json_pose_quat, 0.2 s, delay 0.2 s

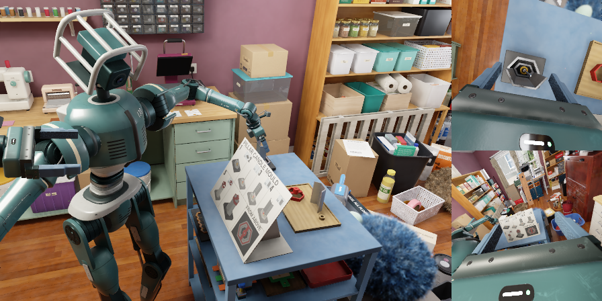R 312 -343 555, 60 78 -17, 76 -62 -17, 110. L 342 664 122, 30 31 -90, 72 -69 0, 98. Base. Camera 895 -743 927, -41 77 -49, 87 49 4
{"right": {"position": [0.312, -0.343, 0.555], "rotation": [0.335, -0.713, -0.276, -0.551], "gripper": 0.110}, "left": {"position": [0.342, 0.664, 0.122], "rotation": [0.084, -0.897, -0.385, -0.202], "gripper": 0.098}, "base": [0.000, 0.000, 0.000]}

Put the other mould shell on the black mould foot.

{"right": {"position": [0.312, -0.344, 0.555]}, "left": {"position": [0.349, 0.647, 0.193], "rotation": [0.084, -0.897, -0.384, -0.201]}}
